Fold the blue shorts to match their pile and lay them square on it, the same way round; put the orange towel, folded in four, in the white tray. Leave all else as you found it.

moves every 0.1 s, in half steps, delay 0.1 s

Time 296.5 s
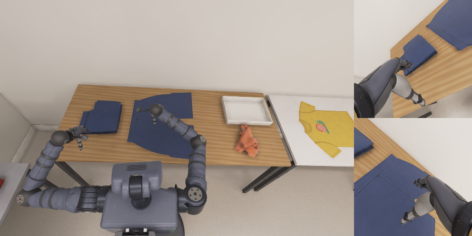C554 R478750440500600500499500600096t515488623i521606624m504606625r487607622l472604602e545733383 L376745389500600500501500400096t515512623i521394624m504394625r487393622l472396602e340740307

hold
hold
hold
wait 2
R519500487t500505501i500496501m500495500r500495500l500497502 L517502507t500495501i500504501m500505500r500505500l500503502
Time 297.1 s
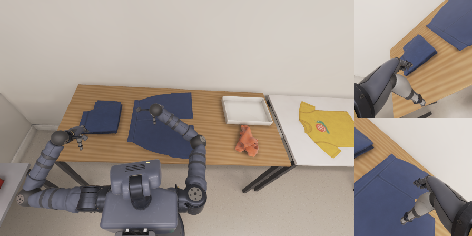C554 R478750440500600500499500600096t515488623i521606624m504606625r487607622l472604602e545733383 L376745389500600500501500400096t515512623i521394624m504394625r487393622l472396602e340740307

R536500472t500512501i500488501m500488500r500488500l500491505 L534504512t500489501i500512501m500512500r500512500l500509505
R543502467t500512501i500487501m500488500r500488500 L542506514t500488501i500513501m500512500r500512500
R542504469t500513500i500489500m500488500r500488500l501491504 L540506513t500487500i500511500m500512500r500512500l501509504e494450511
R540506469t500512500i500489500m500488500r500488500l501490503 L540510515t500488500i500511500m500512500r500512500l501510503e504498535
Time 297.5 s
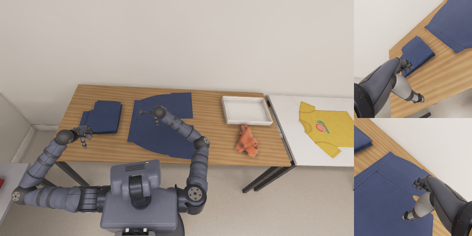C554 R484750436500600500499500600082t515499624i521594626m504596625r488596622l472597606e552735381 L382747391500600500501500400082t515502624i521406626m504404625r488404622l472403606e338731308

R543506465t500512500i500489500m500488500r500488500l500490502 L543512520t500488500i500511500m500512500r500512500l501510502e514542557
R548508462t500507500i500498500m500499500r500495500l500494501 L549516521t500493500i500503500m500502500r500506500l500506501
R554510461t500499500i500500499m500499500l500498500 L551516522t499500500i500500499m500501500r500501500l500502500
R557514458t500504500i500497500m500498500r500498500l500498500 L553518522t500496500i500503500m500502500r500502500l500503500
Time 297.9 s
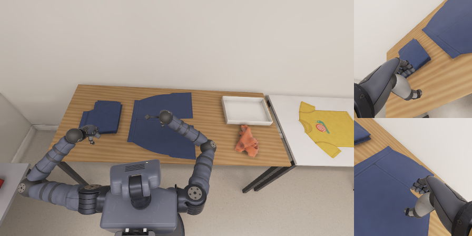C554 R493751428500600500499500600057t515512624i521583626m504584625r488583622l472585609e562738377 L391749395500600500501500400056t515488624i521417626m504417625r488417622l473415609e341736318

R555516455t501518498i500488499m500492499 L555520522t501482498i500511499m500507499
R555518455t500502500i500497500m500496500l500498500 L556524525t500498500i500503500m500503500
R557520456m500499500 L556526525m500501500
R557524456 L556528525
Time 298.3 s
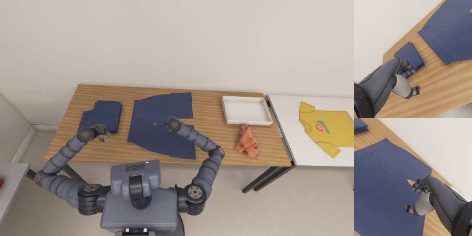C554 R504754420500600500499500600042t516521624i521577625m504580625r488581622l472583609e574742370 L402753399500600500501500400042t515479624i521423625m504420625r488419622l473418609e348745332

R555524453 L554530526
R555526455e561504444 L552532526
R553528457e562498440 L550532526
R550528458e554500439 L550532526
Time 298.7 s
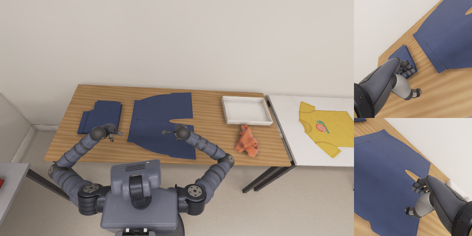C554 R516759410500600500499500600052t515514624i521580625m504580625r488581622l473583609e588744358 L414759405500600500501500400051t515486624i521420625m504420625r488419622l473418609e356752343

R548526460e550498436 L546532525
R543528463 L543532522
R541530467 L539532521
R538532468 L535534521
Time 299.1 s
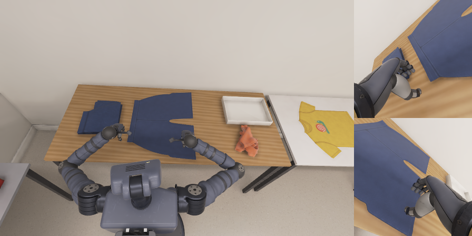C554 R528766401500600500499500600052t515514624i521580625m504580625r488581622l473583609e599744345 L425767411500600500501500400051t515486624i521420625m504420625r488419622l473418609e364757349

R534536472 L533534520
R529538473 L531534518
R527538474 L527534517
R526538478 L524532515
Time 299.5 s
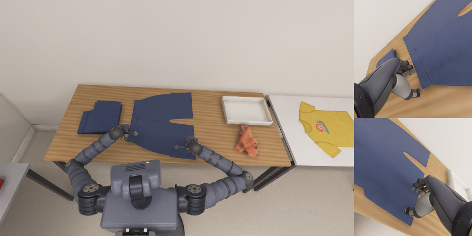C554 R536774394500600500499500600052t515514624i521580625m504580625r488581622l473583609e606741332 L433775415500600500501500400051t515486624i521420625m504420625r488419622l473418609e370761353

R524536480 L524530515
R517524485 L514522511
R507510493
L500500500
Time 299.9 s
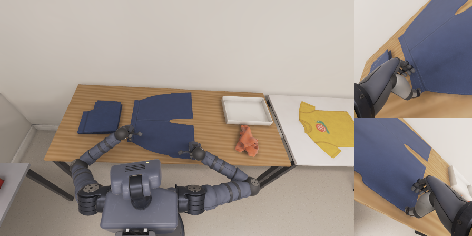C554 R541780390500600500499500600052t515514624i521580625m504580625r488581622l473583609e610737323 L437780418500600500501500400051t515486624i521420625m504420625r488419622l473418609e374764354

hold
hold
L500500500
R500502500
R500504502 L500504500
